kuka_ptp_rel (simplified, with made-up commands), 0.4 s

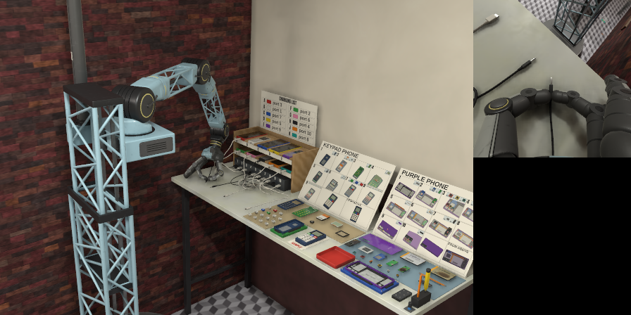R joints -30 80 2 66 -3 71 -103, 593 319 12, -51 -33 -80, -68 72 14, 0, tips 0 -14 157, 30 104 172, 0 9 160, -30 112 167. Torso joints 764. Camera -784 -1840 1063, 55 76 -34, 81 -58 1

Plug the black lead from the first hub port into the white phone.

PTP_REL {A1 0.03, A2 -0.19, A3 0.01, A4 0.24, A5 -0.03, A6 -0.05, A7 0.01}
GRIP(0.1)
SET_thumb({thumb_x 0.0, thumb_y -2.9, thumb_z 2.3})
SET_index({index_x 0.0, index_y -2.7, index_z 0.7})
SET_middle({middle_x 0.0, middle_y 4.9, middle_z 3.8})
SET_ring({ring_x 0.0, ring_y -10.2, ring_z 5.6})
